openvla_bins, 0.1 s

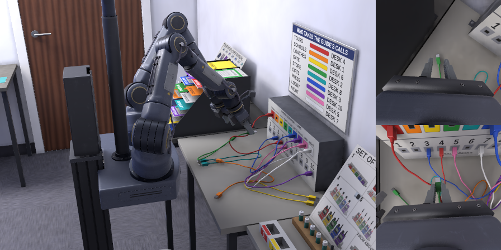R 262 23 1910, 51 73 46, 27 38 -89, 14. L 196 -16 2095, 40 64 66, 68 28 -68, 28. Base. Camera 938, -3 -91 -40

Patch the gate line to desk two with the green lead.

128 128 128 128 128 128 0 128 130 129 129 127 126 64 128 128 128
